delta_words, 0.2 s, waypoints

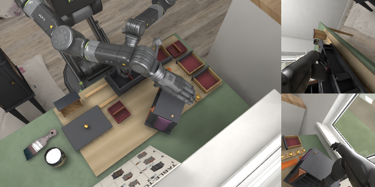R 135 857 417, 11 99 0, 93 -10 -34, 96, tips 15 -26 114, 21 120 114, 4 120 116, -13 122 112, -29 118 91. L -52 1042 598, 29 83 -48, 84 2 54, 0, tips 16 -39 123, 23 -55 125, 6 -54 125, -10 -41 58, -20 -38 54. Base. Camera 1887, 1 90 43, 100 -1 0

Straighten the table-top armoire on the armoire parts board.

R right 3 down 6 near 1 tipaway 1 cw 2t500511505i499495503m500498501r500500500 L left 1 up 2 tipaway 0t503475488i498512494m499512494r500501500l501500500 B500500500
